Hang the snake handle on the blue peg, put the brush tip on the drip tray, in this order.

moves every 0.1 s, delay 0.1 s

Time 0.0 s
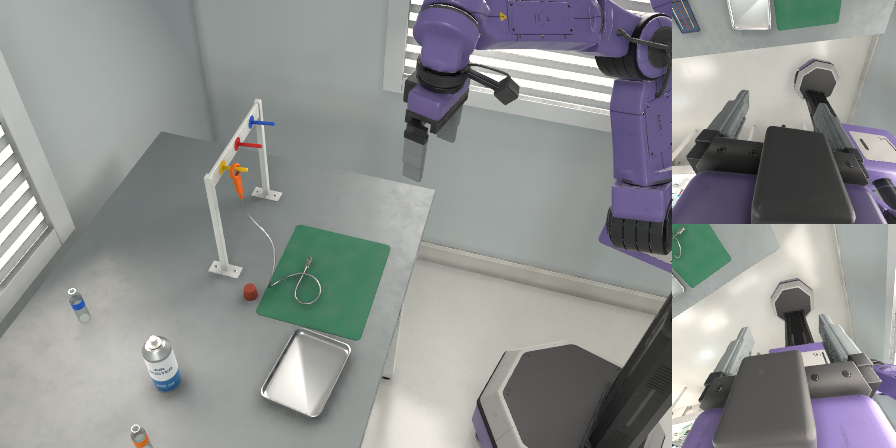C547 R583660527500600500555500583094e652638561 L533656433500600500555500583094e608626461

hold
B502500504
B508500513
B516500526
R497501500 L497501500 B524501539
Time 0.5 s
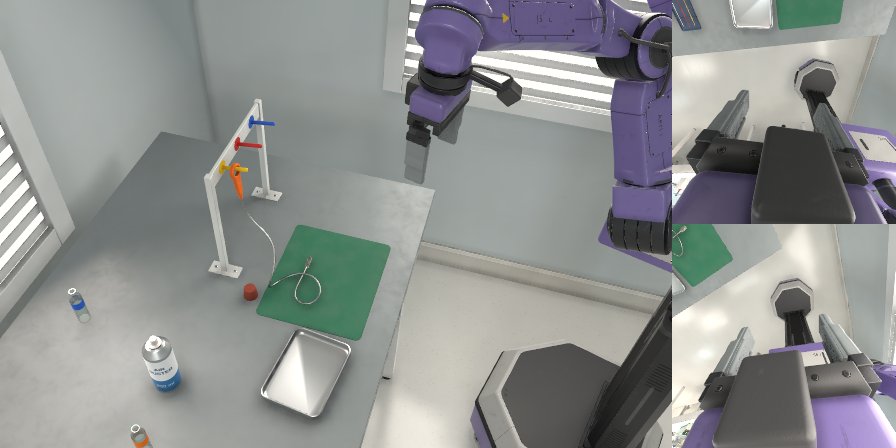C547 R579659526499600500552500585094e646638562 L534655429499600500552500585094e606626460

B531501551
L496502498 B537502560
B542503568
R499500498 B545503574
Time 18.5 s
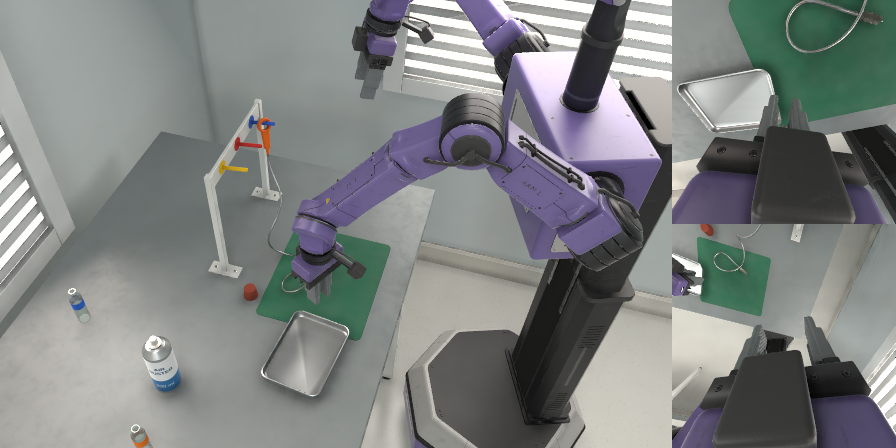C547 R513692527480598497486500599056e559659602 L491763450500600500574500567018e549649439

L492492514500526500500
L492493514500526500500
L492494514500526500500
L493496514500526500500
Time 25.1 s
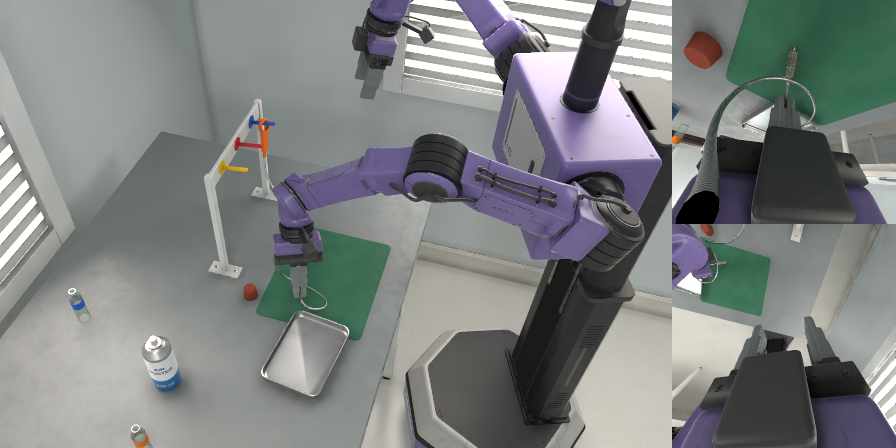C547 R513692527480598497486500599056e559659602 L481771455503592461598505519002e539671443

hold
hold
hold
hold
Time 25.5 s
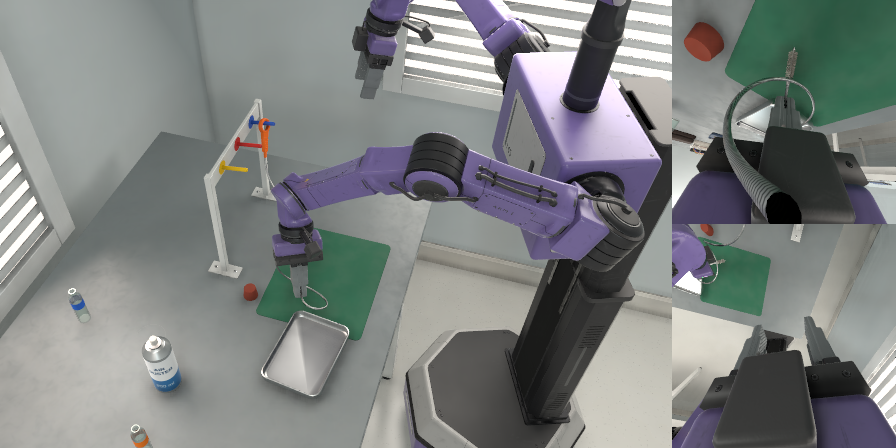C547 R513692527480598497486500599056e559659602 L481771455504592462597505522002e539671443

L502498495499496499500
L503496489498492498500
L505492482496486496500
L506490477496482494500
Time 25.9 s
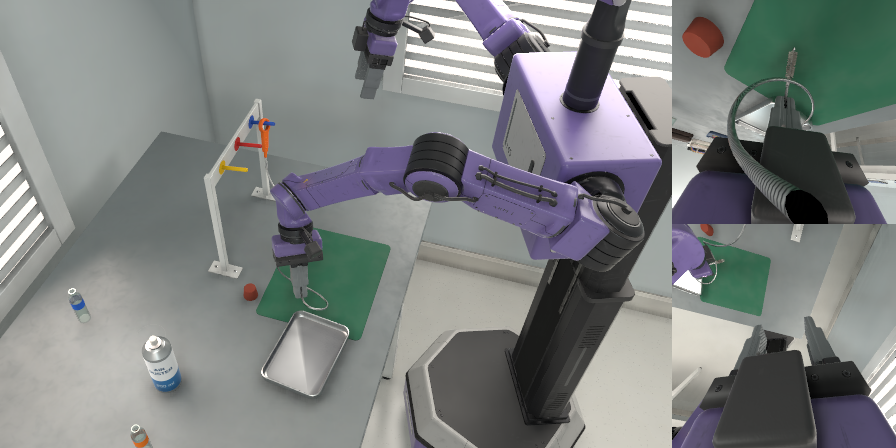C547 R513692527480598497486500599056e559659602 L482770454506592461596505527002e539671443

L507489475496478493500
L507489476497476493500
L505491481498474495500
L504492485500474496500
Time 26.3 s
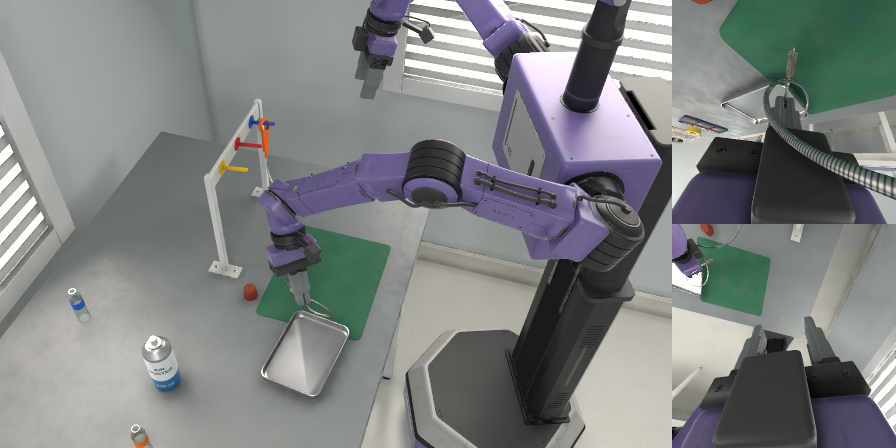C547 R513692527480598497486500599056e559659602 L484766446522589461588500548002e538674440

L502495491501474498500
L501497495502474500500
L499498499503474502500
L498500501503474504500
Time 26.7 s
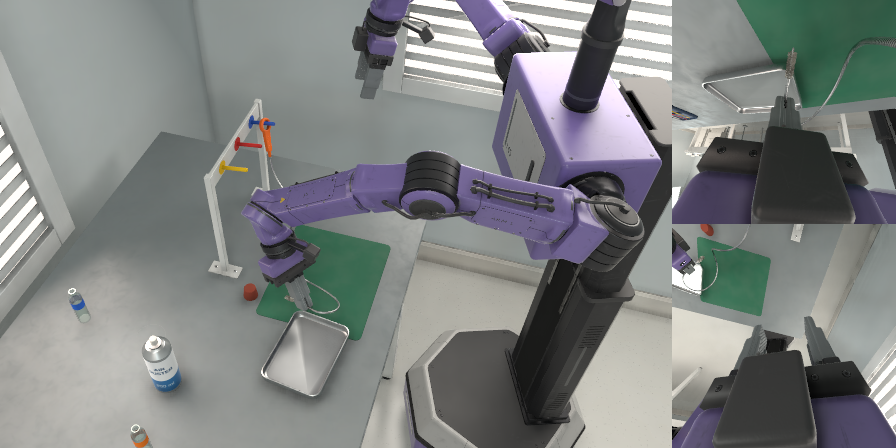C547 R513692527480598497486500599056e559659602 L484765443533589470571498571002e536676437

L498501503502477504500
L498501504502480504500
L499500503501487503500
hold
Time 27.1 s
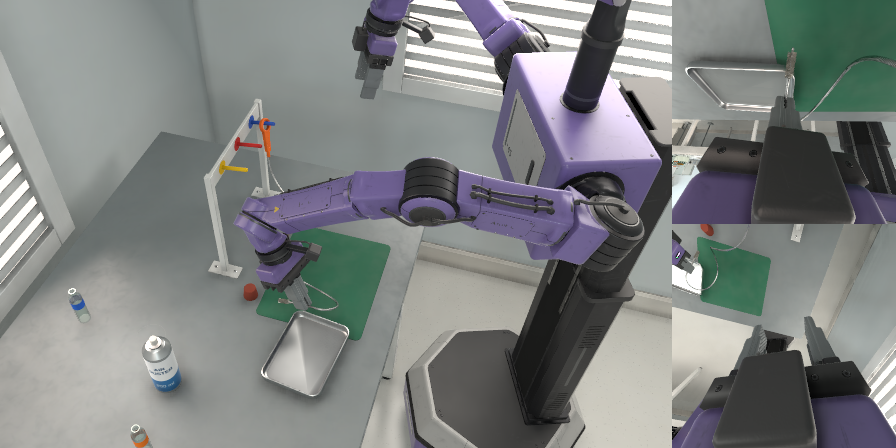C547 R513692527480598497486500599056e559659602 L484765444536591480551498586002e536677435

L500500500500497501500
hold
hold
L500500500
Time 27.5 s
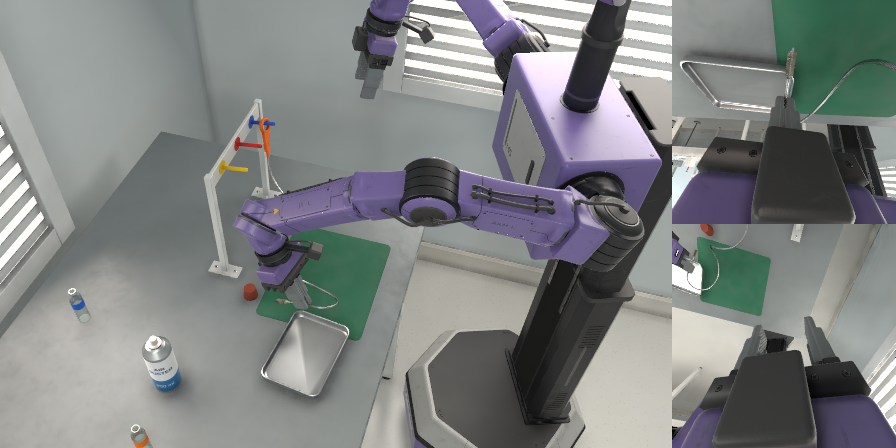C547 R513692527480598497486500599056e559659602 L484765444535592482548499588002e536676435

hold
hold
hold
hold
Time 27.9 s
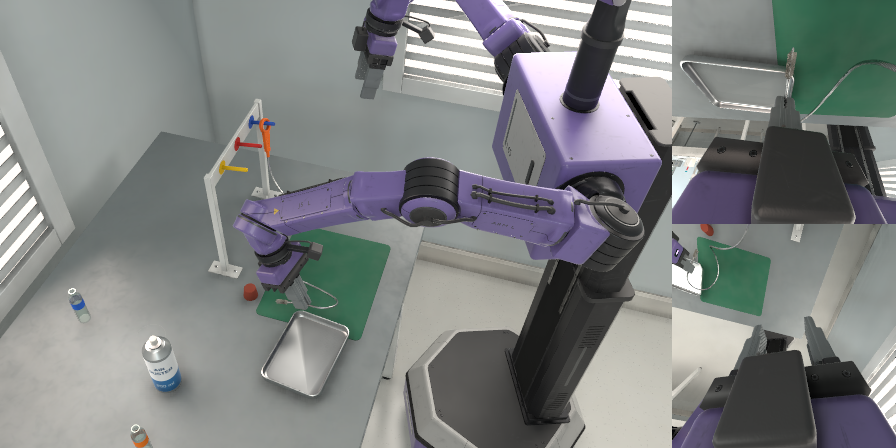C547 R513692527480598497486500599056e559659602 L483765444535592482548499588002e536676435

hold
L500500499500496500500
L500499499501492499500
L500499498502485499500
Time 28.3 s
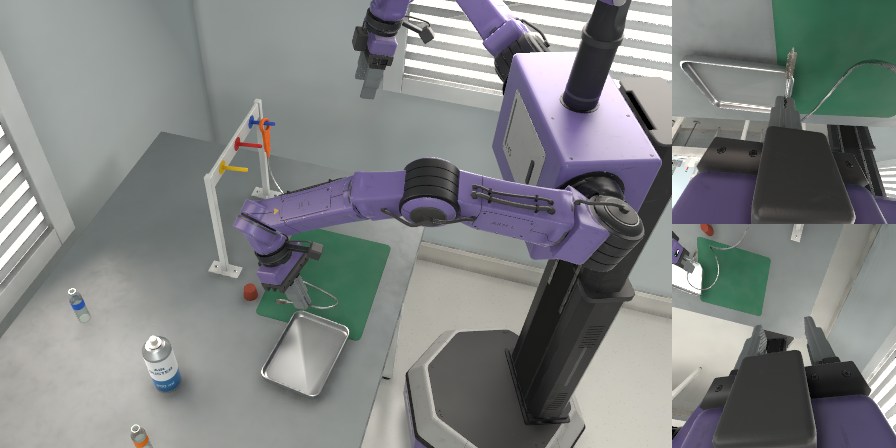C547 R513692527480598497486500599056e559659602 L483765444536592483546499589002e536677434

L500499498503481498500
L500499497504477498500
L500499497504475498500
L501499497504474498500
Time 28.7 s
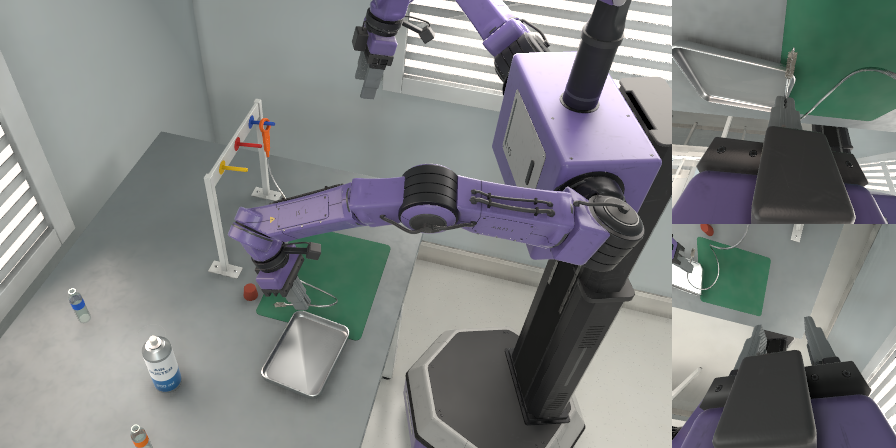C547 R513692527480598497486500599056e559659602 L483765444540592493527496596002e536678431

L501499498504474498500
L500499498505474499500
L500499498505474499500
L500499498505474499500
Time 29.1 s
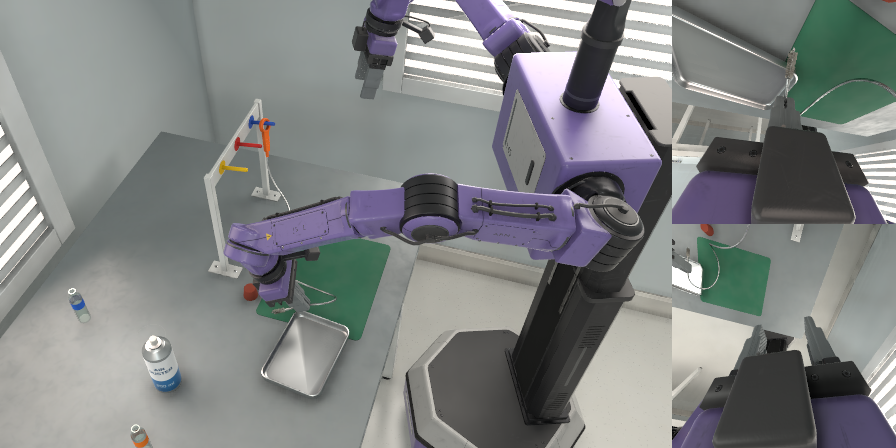C547 R513692527480598497486500599056e559659602 L484765443541591509499491600002e536677426

L500499497505474499500
L500499498506474500500
L500498498506474500500
L501499498506474500500
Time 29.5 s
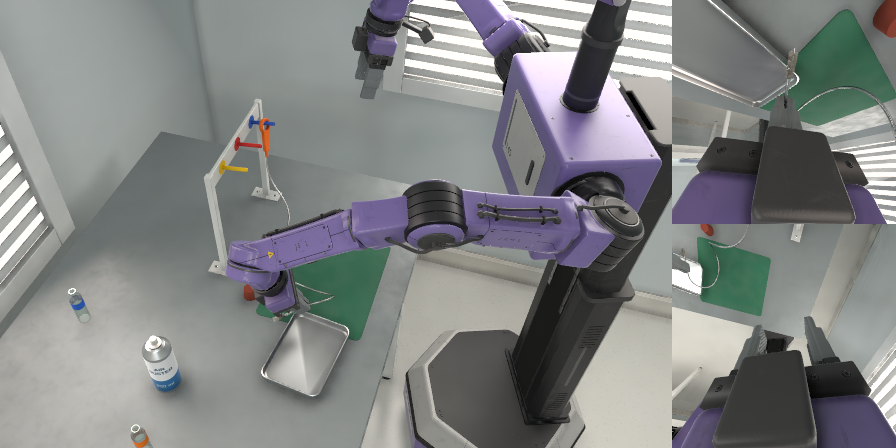C547 R513692527480598497486500599056e559659602 L484764442537590525471485595002e537674420

L501498498506474500500
L501499498506474500500
L501499497507474501500
L501499498507475501500e511485475
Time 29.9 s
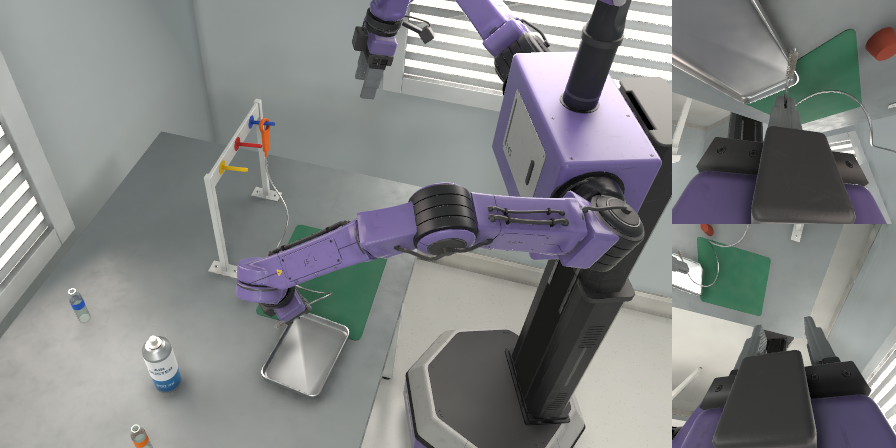C547 R513692527480598497486500599056e559659602 L484764442527588540446480582002e539670413

L501499498507475502500
L501498498507475502500
L501499498506474502500
L501499498506474503500
